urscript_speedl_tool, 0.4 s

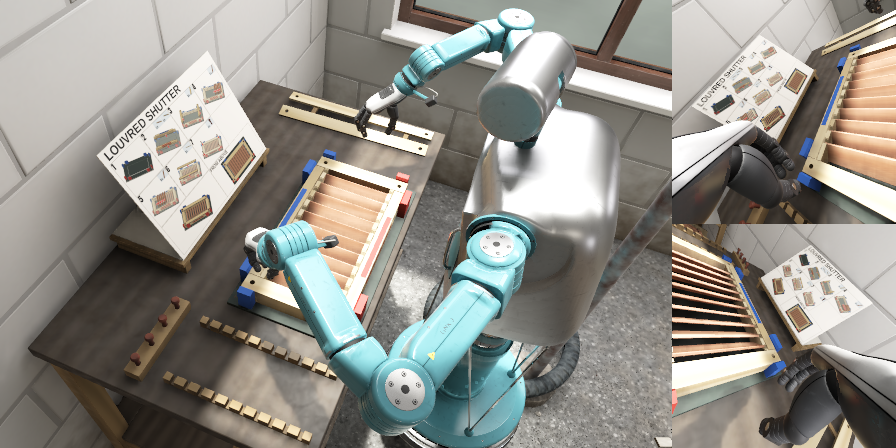R 170 917 1117, 0 100 0, -99 0 -15, 49, tips 15 14 124, 21 79 126, 4 79 125. L -81 866 614, 0 100 0, 62 0 -78, 13, tips 15 -33 124, 21 -60 125, 4 -61 125. Base. Camera 1040, 5 76 65, 100 -7 0

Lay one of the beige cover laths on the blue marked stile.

speedl(in_tool([0.000, 0.000, 0.000, 0.00, 0.00, 0.00]), a=5) # right
rq_move(122) # right
set_thumb([0.000, 0.000, 0.000]) # right
set_index([0.000, 0.000, 0.000]) # right
set_middle([0.000, 0.000, 0.000]) # right
speedl(in_tool([0.000, 0.000, 0.000, 0.00, 0.00, 0.00]), a=5) # left
rq_move(223) # left
set_thumb([0.000, 0.000, 0.000]) # left
set_index([0.000, 0.000, 0.000]) # left
set_middle([0.000, 0.000, 0.000]) # left
set_base([0.000, 0.028, -0.001])
